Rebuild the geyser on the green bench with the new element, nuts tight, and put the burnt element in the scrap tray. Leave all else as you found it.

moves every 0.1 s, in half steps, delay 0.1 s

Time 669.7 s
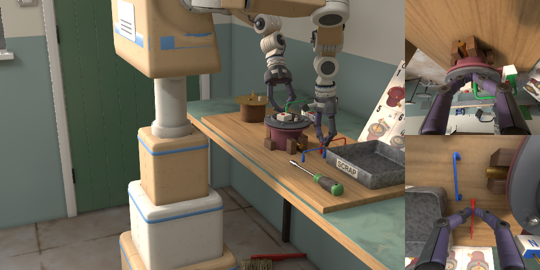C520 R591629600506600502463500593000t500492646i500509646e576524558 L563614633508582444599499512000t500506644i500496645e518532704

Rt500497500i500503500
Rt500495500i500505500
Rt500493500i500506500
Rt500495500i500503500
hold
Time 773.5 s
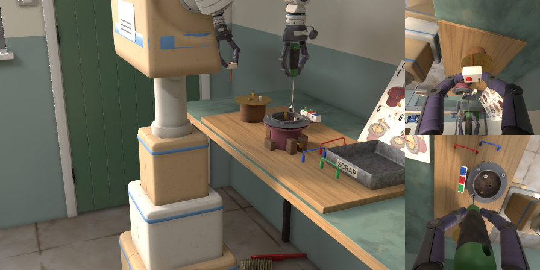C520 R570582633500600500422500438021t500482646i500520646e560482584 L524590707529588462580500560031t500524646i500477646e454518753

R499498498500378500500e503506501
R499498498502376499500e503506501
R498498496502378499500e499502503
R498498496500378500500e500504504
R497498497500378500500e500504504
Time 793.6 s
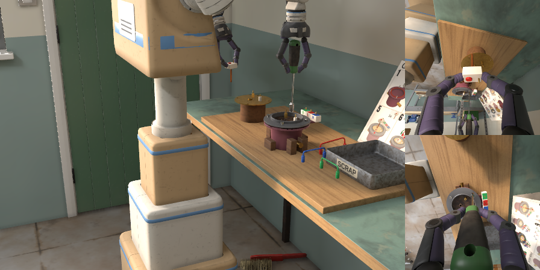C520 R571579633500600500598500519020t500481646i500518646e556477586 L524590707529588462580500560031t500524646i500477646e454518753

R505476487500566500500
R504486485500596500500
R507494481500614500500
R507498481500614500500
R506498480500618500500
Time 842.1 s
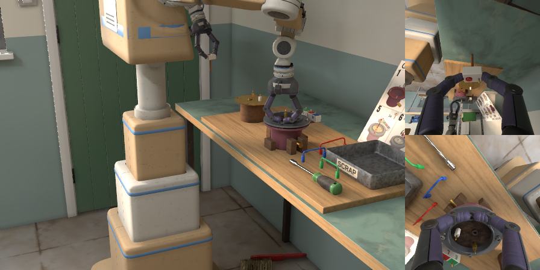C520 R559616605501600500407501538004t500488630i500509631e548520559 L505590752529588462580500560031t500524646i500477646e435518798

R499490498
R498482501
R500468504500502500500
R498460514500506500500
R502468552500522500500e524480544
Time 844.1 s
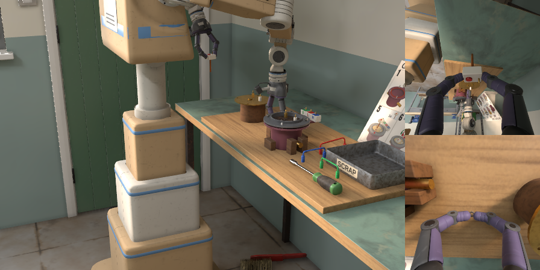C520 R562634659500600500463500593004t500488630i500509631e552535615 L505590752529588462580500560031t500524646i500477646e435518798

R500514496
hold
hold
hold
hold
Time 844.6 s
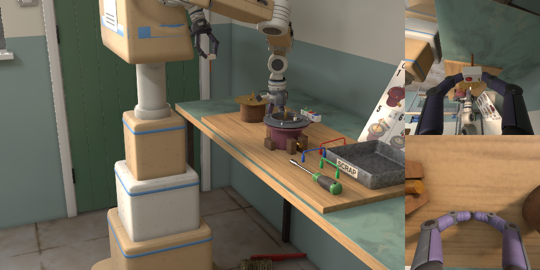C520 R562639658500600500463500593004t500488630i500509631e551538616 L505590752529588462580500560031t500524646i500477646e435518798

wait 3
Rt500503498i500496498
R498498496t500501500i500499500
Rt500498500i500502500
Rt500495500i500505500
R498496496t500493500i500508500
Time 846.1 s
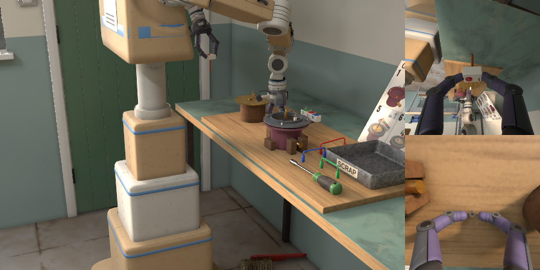C520 R562639658501600500463500593018t500482631i500517631e551538615 L505590752529588462580500560031t500524646i500477646e435518798

R498436496
R498420496
R498412496
R498412496
R500416489501492502500e513440490
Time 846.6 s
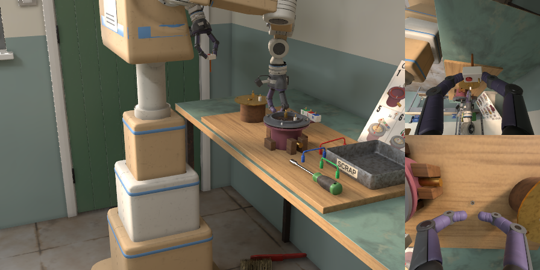C520 R562624658501600500463500593018t500482631i500517631e554529611 L505590752529588461580500560031t500524646i500477646e435518798

R505430473499480503500e511434480
R513450452498462501500e511446466
R518474433498444501500e508464450
R522490422498434501500
R525494419501430502500
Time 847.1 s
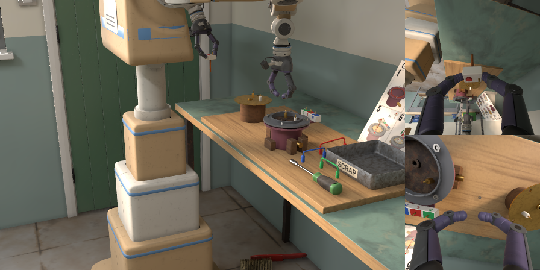C520 R565609650501600500441500581018t500482631i500517631e557515602 L505590752529588461580500560031t500524646i500477646e435518798

R523498424501434502500
R519496436500444500500
R511498456497462499500
R505498478498480501500
R499496494500494500500
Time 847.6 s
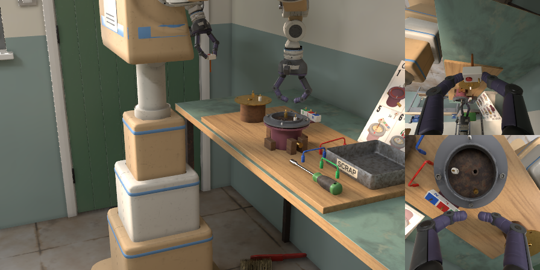C520 R570608633500600500409500541018t500482631i500517631e557512588 L505590752529588462580500560031t500524646i500477646e435518798

hold
hold
hold
R497510499500514500500
R498520501500528500500
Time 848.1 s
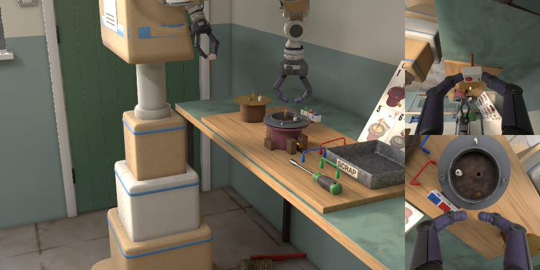C520 R570608632500600500408500539018t500482631i500517631e557511587 L505590752529588462580500560031t500524646i500477646e435518798

R498526501500536500500
R497524499500534500500
R497522499500522500500
R497518499500508500500
R499510498
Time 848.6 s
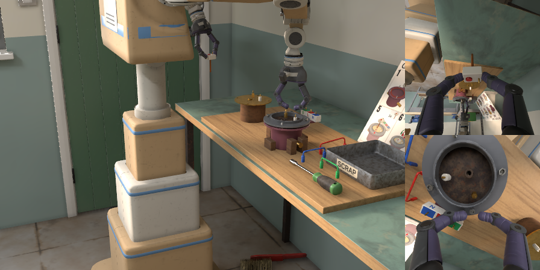C520 R570615633500600500420500560018t500482631i500517631e557517589 L505590752529588462580500560031t500524646i500477646e435518798

hold
hold
Rt500507500i500494500
hold
hold
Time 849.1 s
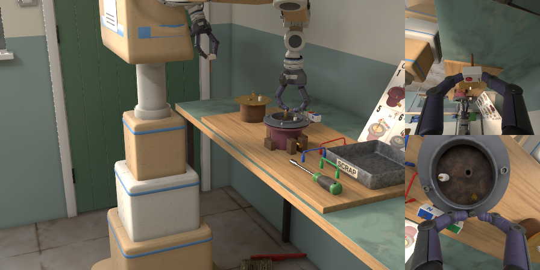C520 R570616633500600500421500561012t500486631i500515631e557518589 L505590752529588462580500560031t500524646i500477646e435518798

Rt500504499i500494499
Ri500494499
Rt500498500
Rt500500498i500497498
Rt500503497i500495496
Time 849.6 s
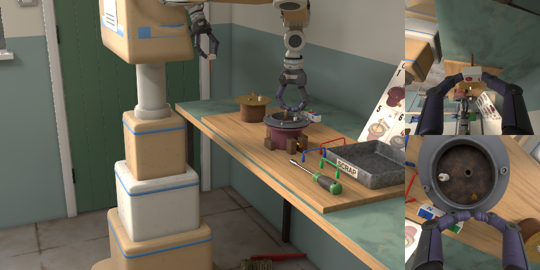C520 R570616633500600500421500561004t500488631i500509631e557518589 L505590752529588462580500560031t500524646i500477646e435518798

hold
Rt500505498i500494497
Ri500493496
Rt500506497i500492496
hold
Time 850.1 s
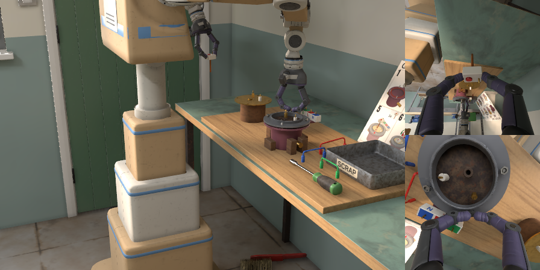C520 R570616633500600500421500561004t500489630i500510631e557518589 L505590752529588462580500560031t500524646i500477646e435518798

hold
R497492497
R497482499500502500500
R500466504500504500500
R504458518500510500500
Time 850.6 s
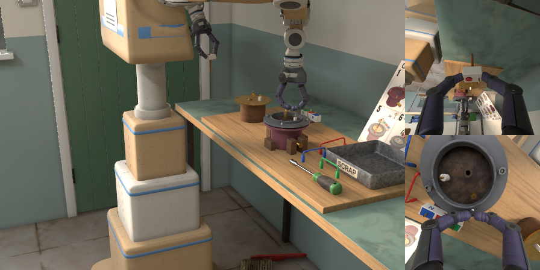C520 R570614633500600500421500561004t500489630i500510631e557517589 L505590752529588462580500560031t500524646i500477646e435518798

R514468555500528500500
R523490590500548500500
R528504615500562500500
R526514611499562498500
R520536588499548498500
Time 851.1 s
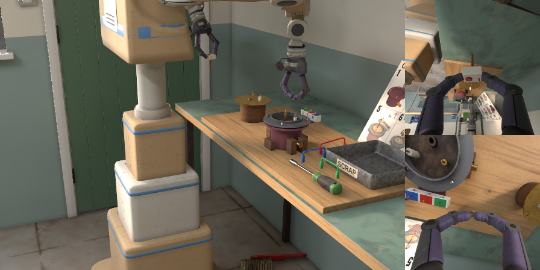C520 R576610652499600500447500585004t500489630i500510631e557517604 L506590752529588462580500560031t500524646i500477646e435518798

R511560554501528497500
R506582524501512497500
R502590505501504497500
R501590497
R500580496e456562544
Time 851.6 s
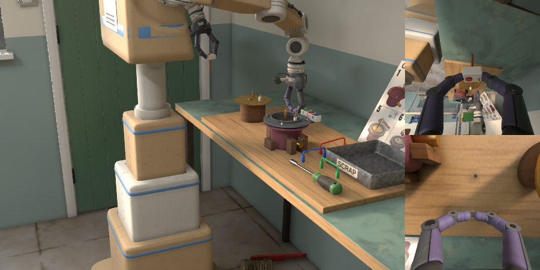C520 R578628663499600499464500593004t500489630i500510631e549530626 L505590752529588462580500560031t500524646i500477646e435518798

R498558495
R498534496
hold
R498502496
hold
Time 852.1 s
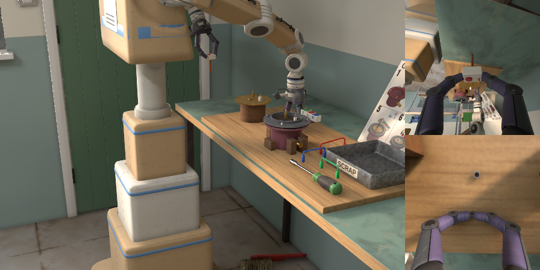C520 R578640663500600499464500593004t500489630i500510631e541541634 L505590752529588462580500560031t500524646i500477646e435518798

hold
Rt500504498i500493496
Rt500501499i500498499
Rt500499500i500501500
Rt500497500i500503500
Rt500494500i500506500
Rt500494500i500507500
hold
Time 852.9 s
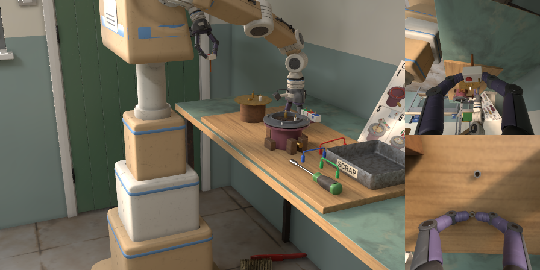C520 R579640663500600499464501593012t500485630i500513631e541541634 L505590752529588462580500560031t500524646i500477646e435518798

hold
Ri500501500
hold
R495492494
R495472494
R495446494
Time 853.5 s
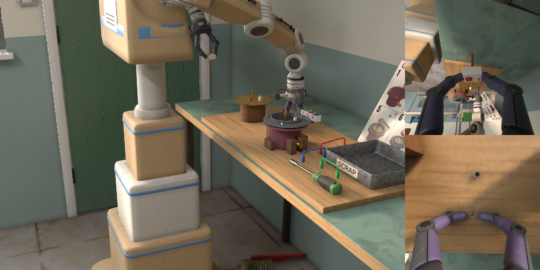C520 R579640663500600499464501593018t500482630i500517631e541541633 L505590752529588462580500560031t500524646i500477646e435518798

R496424495
R496412495
R496408495
R495412489501502502500
R495422469501512502500
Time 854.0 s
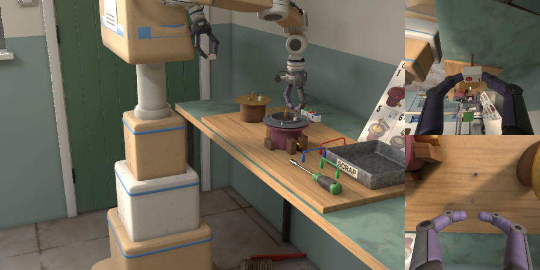C520 R579622663501600500464501593018t500482630i500517631e551527623 L505590752529588461580500560031t500524646i500477646e435518798

R498436442501522502500e526448436
R498460409499538503500e523454415
R496484385499548503500e517474398
R496496375501554502500e512492387
R498496374501554502500
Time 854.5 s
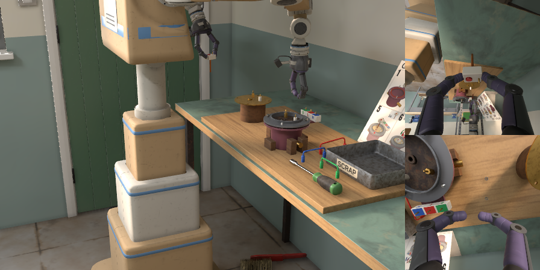C520 R578609647501600500487500599018t500482630i500517631e557516603 L505590752529588461580500560031t500524646i500477646e435518798

R498498376501552502500
R498498380500550500500
R497498401500544500500
R496498427499532503500
R497498460499518503500
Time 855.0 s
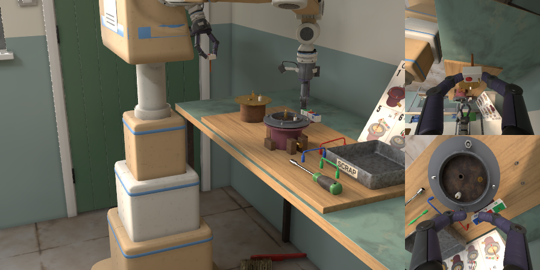C520 R578609617501600501531499595018t500482630i500517631e555516574 L505590752529588462580500560031t500524646i500477646e435518798

R500498485
hold
hold
hold
hold
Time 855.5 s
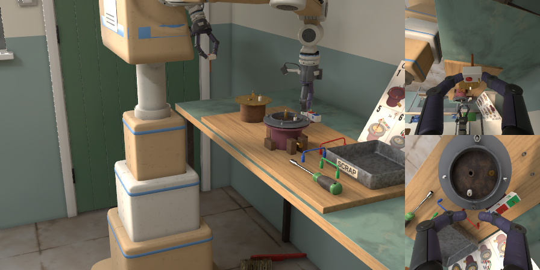C520 R578609612500600500539500592018t500482630i500517631e553516570 L505590752529588462580500560031t500524646i500477646e435518798

hold
R496496500
hold
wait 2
R501518502499498498500
R504536505499496498500
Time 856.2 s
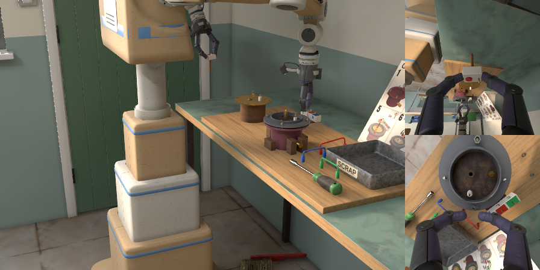C520 R578609612500600500539500592018t500482630i500517631e553516570 L505590752529588462580500560031t500524646i500477646e435518798

R503538503
R500526500
hold
R497502499
hold
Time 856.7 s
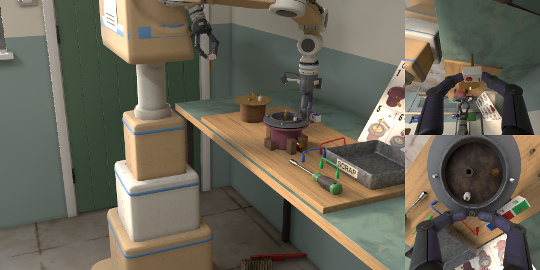C520 R579616613500600500537500593018t500482630i500517631e554520573 L505590752529588462580500560031t500524646i500477646e435518798

Rt500505500i500495500
hold
Rt500505500i500495500
Rt500503500i500495500
Rt500503500i500495500
Rt500503500i500495500
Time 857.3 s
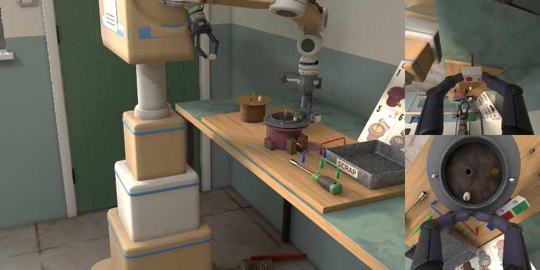C520 R579616613501600500537500593007t500488630i500512631e554521573 L505590752529588462580500560031t500524646i500477646e435518798

Rt500504500i500495500
Rt500500499i500497498
Rt500502497i500494496
hold
Rt500505497i500493496
